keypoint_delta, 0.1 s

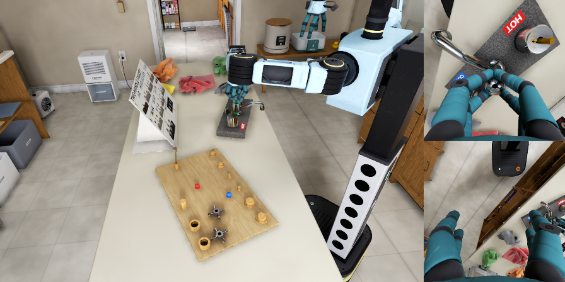R 453 399 1337, 0 100 0, -70 0 -71, 112, tips 19 -66 131, 19 66 131, -19 66 131, -19 -66 131. L 95 651 1181, 0 100 0, -84 1 -54, 0, tips 20 5 130, 19 -8 131, -19 -12 131, -19 14 130. Base. Camera 767, -2 61 80, 100 4 0

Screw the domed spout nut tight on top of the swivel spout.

R499500500 L498499501495501509501501485t499494497i500513494m500514494r500490496 B500500500
